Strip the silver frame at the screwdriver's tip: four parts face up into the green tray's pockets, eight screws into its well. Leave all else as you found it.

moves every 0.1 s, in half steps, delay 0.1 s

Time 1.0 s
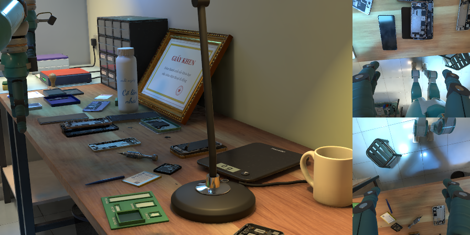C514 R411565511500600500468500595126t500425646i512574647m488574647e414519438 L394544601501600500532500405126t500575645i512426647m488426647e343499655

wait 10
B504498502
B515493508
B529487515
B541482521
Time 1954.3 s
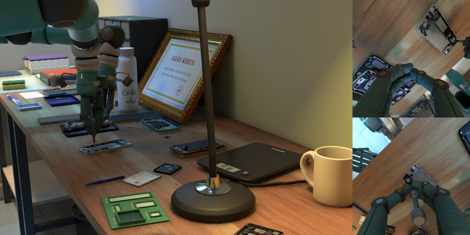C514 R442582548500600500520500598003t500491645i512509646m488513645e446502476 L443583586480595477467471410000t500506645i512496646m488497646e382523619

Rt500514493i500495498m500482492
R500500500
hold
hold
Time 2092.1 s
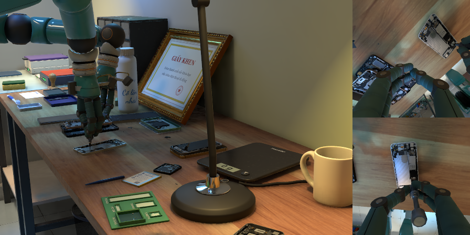C514 R441585549500600500559500419004t500490645i512509646m488513646e443490484 L443583586480595477467471410000t500506645i512496646m488497646e382523619

Rt500517491i500492496m500480490
Rt500520490i500490496m500478490
Rt500521489m500478489
Ri500490496
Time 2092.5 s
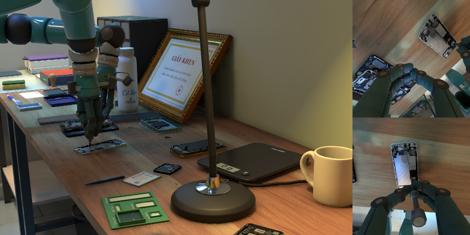C514 R441585549500600500559500419003t500491645i512509646m488513645e443490484 L442583586480595477467471410000t500506645i512496646m488497646e382523619

hold
hold
hold
hold
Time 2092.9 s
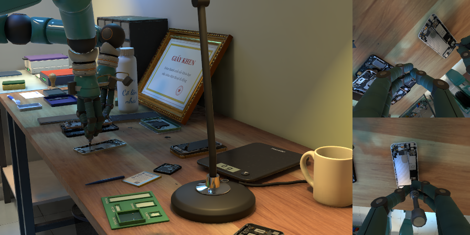C514 R441585549500600500559500419003t500491645i512509646m488513645e443490484 L442583586480595477467471410000t500506645i512496646m488497646e382523619

hold
hold
hold
hold
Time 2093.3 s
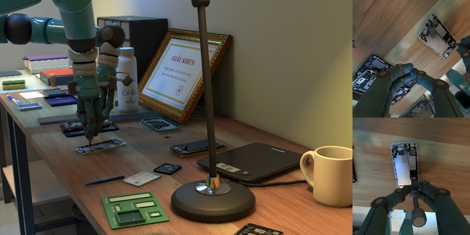C514 R441585549500600500559500419003t500491645i512509646m488513645e443490484 L442583586480595477467471410000t500506645i512496646m488497646e382523619

hold
R500500498
R500498498
Rt500518491i500492497m500479491
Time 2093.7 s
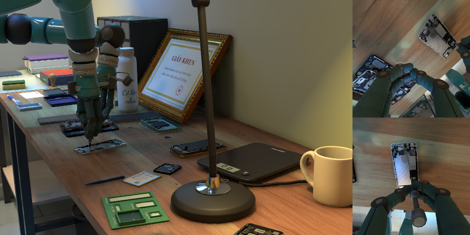C514 R440585549500600500559500419003t500491645i512509646m488513645e443490484 L443583586480595477467471410000t500506645i512496646m488497646e382523619

Rt500514493i500495498m500482492
R500500500
R500502500
R500504500
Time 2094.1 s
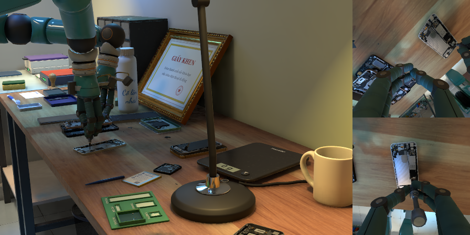C514 R440585549500600500559500419004t500490645i512509646m488513646e443490484 L443583586480595477467471410000t500506645i512496646m488497646e382523619

R500504500
Rt500515493i500494498
R500504500t500518491i500492497m500480491
Rt500520490i500490496m500478490
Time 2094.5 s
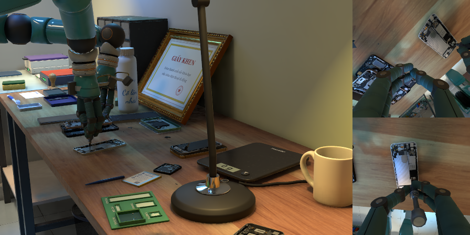C514 R441585549500600500559500419003t500491645i512509646m488513645e443490484 L442583586480595477467471410000t500506645i512496646m488497646e382523619

Rt500521489m500478489
Ri500490495
hold
hold
hold
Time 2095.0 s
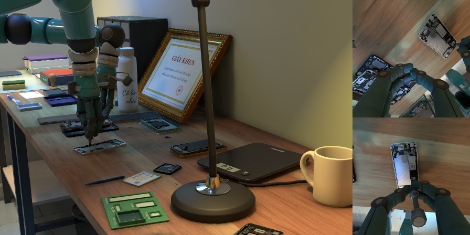C514 R441585549500600500559500419003t500491645i512509646m488513645e443490484 L442583586480595477467471410000t500506645i512496646m488497646e382523619

hold
hold
hold
hold
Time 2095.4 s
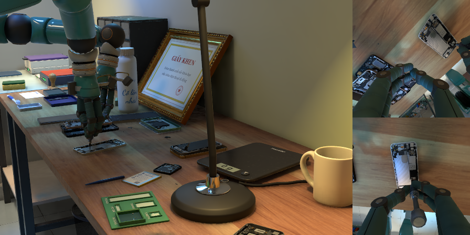C514 R440585549500600500559500419003t500491645i512509646m488513645e443490484 L442583586480595477467471410000t500506645i512496646m488497646e382523619

hold
hold
R500500500
R500498500
R500498500t500518490i500492497m500479490
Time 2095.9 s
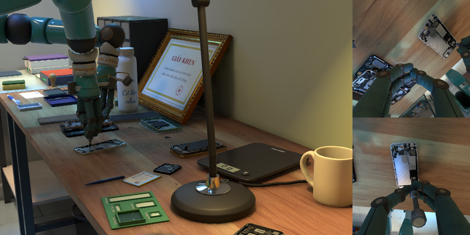C514 R440585549500600500559500419003t500491645i512509646m488513645e443490484 L442583586480595477467471410000t500506645i512496646m488497646e382523619

Rt500514493i500496498m500482492
R500500500
R500502500i500495498
R500504500
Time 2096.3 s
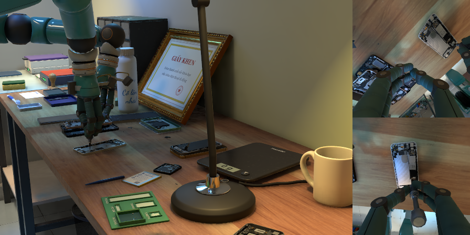C514 R440585549500600500559500419004t500490645i512509646m488513645e443490484 L443583586480595477467471410000t500506645i512496646m488497646e382523619

R500504500
hold
Rt500517492i500493498m500481492
Rt500519490i500491496m500479490
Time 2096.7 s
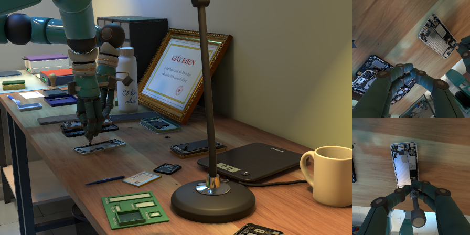C514 R440585549500600500559500419004t500490645i512509646m488513645e443490484 L442583586480595477467471410000t500506645i512496646m488497646e382523619

Rt500521489i500490496m500478490
Rm500478489
hold
hold
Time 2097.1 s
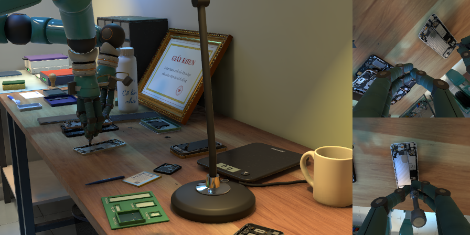C514 R440585549500600500559500419003t500491645i512509646m488513645e443490484 L442583586480595477467471410000t500506645i512496646m488497646e382523619

hold
hold
hold
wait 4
R500500498
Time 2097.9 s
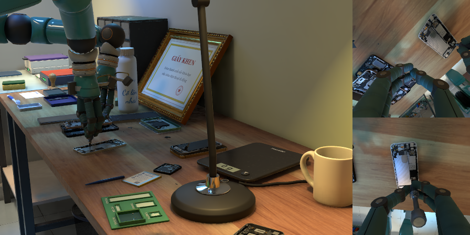C514 R440585549500600500559500419003t500491645i512509646m488513645e443490484 L442583586480595477467471410000t500506645i512496646m488497646e382523619

R500498498
R500498500t500518491i500492497m500479491
Rt500514493i500495498m500482492
R500500500
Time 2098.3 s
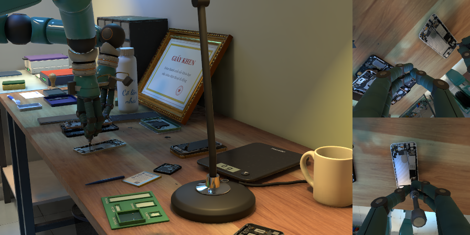C514 R440585549500600500559500419003t500491645i512509646m488513646e443490484 L443583586480595477467471410000t500506645i512496646m488497646e382523619

R500502500
R500504500
R500504500
hold
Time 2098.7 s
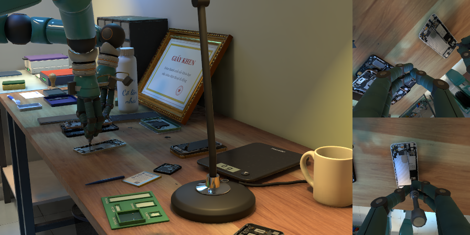C514 R440585549500600500559500419004t500490645i512509646m488513646e443490484 L443583586480595477467471410000t500506645i512496646m488497646e382523619

Rt500517491i500493497m500481491
Rt500519490i500491496m500479490
Rt500521489i500490496m500478489
hold
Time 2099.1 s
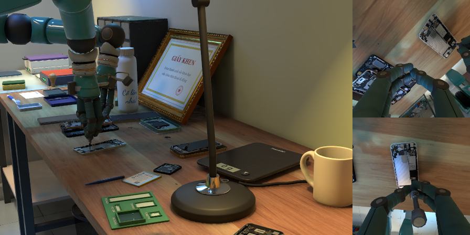C514 R440585549500600500559500419003t500491645i512509646m488513645e443490484 L442583586480595477467471410000t500506645i512496646m488497646e382523619

hold
hold
hold
hold
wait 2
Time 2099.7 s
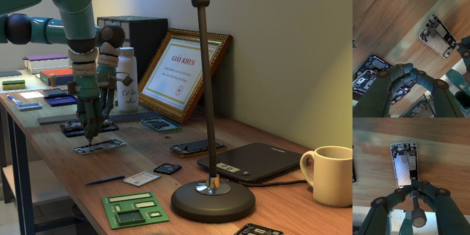C514 R440585549500600500559500419003t500491645i512509646m488513645e443490484 L442583586480595477467471410000t500506645i512496646m488497646e382523619

hold
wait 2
R500500500
R500498500
Rt500518491i500492497m500479491
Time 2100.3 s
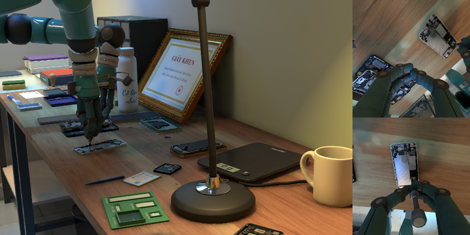C514 R440585549500600500559500419003t500491645i512509646m488513645e443490484 L443583586480595477467471410000t500506645i512496646m488497646e382523619

Rt500514493i500495498m500482492
R500500498
R500502498
R500504500
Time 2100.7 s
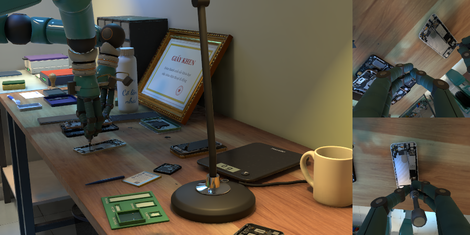C514 R440585549500600500559500419004t500490645i512509646m488513646e443490483 L443583586480595477467471410000t500506645i512496646m488497646e382523619

R500504500
Rt500516493i500494498
R500504500t500518491i500492497m500480491
Rt500520490i500491496m500478490
